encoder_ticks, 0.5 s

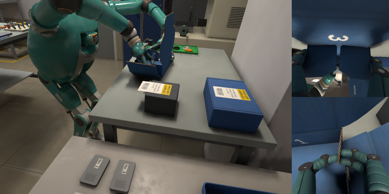R joints 134 59 -108 118 -121 64 11, 578 -112 887, 61 -1 -79, -2 -100 0, 2, tips 0 -12 130, 12 8 131, -12 6 131. L joints 109 72 -95 93 -18 42 3, 553 87 882, 2 -85 -53, 100 2 0, 126, tips 0 75 144, 12 -83 141, -12 -87 138. Torso joints 381. Base. Camera 822 -882 1246, -28 79 -54, 93 35 3
3569,2721,814,3393,674,2774,2169,2,0,-12,130,12,8,131,-12,6,131,3286,2870,962,3105,1848,2527,2077,126,0,75,144,12,-83,141,-12,-87,138,381,0,0,2048

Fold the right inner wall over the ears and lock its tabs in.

3644,2917,887,3356,1055,2748,1775,32,0,-25,131,12,23,130,-12,26,130,3285,2870,962,3105,1848,2522,2076,126,0,61,149,12,-56,151,-12,-84,139,381,0,0,2048
